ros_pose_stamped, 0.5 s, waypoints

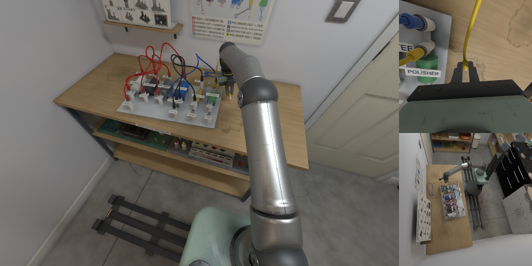R 697 234 870, 7 -17 -98, 40 -90 19, 14. Base. Camera 3 174 1421, 56 19 -81, 32 -95 0
pose: {position: {x: 0.6965, y: 0.2343, z: 0.8703}, orientation: {x: 0.974, y: 0.207, z: 0.016, w: 0.092}}
gripper: {position: 0.0137}
base: {forward: 0.0000, left: 0.0000, turn_left: 0.000}

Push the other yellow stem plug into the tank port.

pose: {position: {x: 0.5802, y: 0.2154, z: 1.0084}, orientation: {x: 0.939, y: 0.290, z: 0.186, w: 0.018}}
gripper: {position: 0.0000}
